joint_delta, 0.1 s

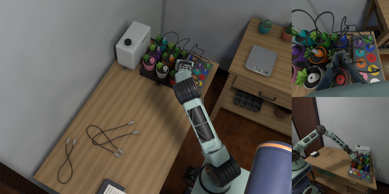R joints 29 54 -31 90 35 5 0, 428 -604 134, 17 -64 -75, -97 -26 0, 12. Torso joints 400. Base. Camera 179 416 1511, 22 -44 -87, -89 -46 0

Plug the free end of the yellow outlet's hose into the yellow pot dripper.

R507517504485500516502488 B500500500
